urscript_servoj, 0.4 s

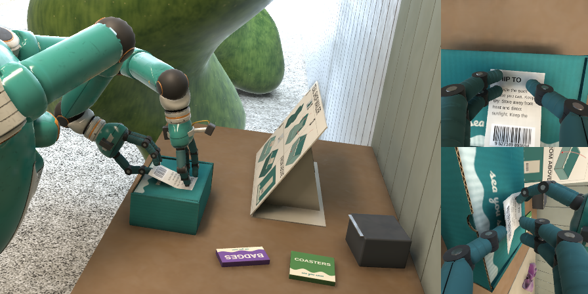R joints 139 -5 -113 99 77 -98 158, 420 65 120, 81 -39 -43, 38 -19 90, 16, tips 0 -18 146, 12 15 146, -12 15 146. L joints 95 42 -67 103 -107 88 -35, 504 28 103, 23 -6 -97, -43 -90 -5, 29, tips 0 24 145, 12 -23 147, -12 -23 146. Torso joints 439. Base. Camera 106 -1268 728, 32 87 -37, 95 -30 10
servoj([2.4198, -0.0934, -1.9709, 1.7348, 1.3371, -1.7018, 2.7618]) # right
rq_move(223) # right
set_thumb([0.000, -0.018, 0.146]) # right
set_index([0.012, 0.015, 0.146]) # right
set_middle([-0.012, 0.015, 0.146]) # right
servoj([1.6618, 0.7285, -1.1757, 1.7921, -1.8749, 1.5301, -0.6149]) # left
rq_move(195) # left
set_thumb([0.000, 0.024, 0.145]) # left
set_index([0.012, -0.023, 0.147]) # left
set_middle([-0.012, -0.023, 0.146]) # left
set_torso([0.439])
set_base([0.000, 0.000, 0.0000])

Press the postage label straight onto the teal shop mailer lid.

servoj([2.4277, -0.0967, -1.9545, 1.7389, 1.3461, -1.7092, 2.7617]) # right
rq_move(232) # right
set_thumb([0.000, -0.013, 0.144]) # right
set_index([0.012, 0.014, 0.147]) # right
set_middle([-0.012, 0.014, 0.146]) # right
servoj([1.6544, 0.7248, -1.1852, 1.7897, -1.8863, 1.5225, -0.6156]) # left
rq_move(188) # left
set_thumb([0.000, 0.028, 0.147]) # left
set_index([0.012, -0.023, 0.146]) # left
set_middle([-0.012, -0.022, 0.147]) # left
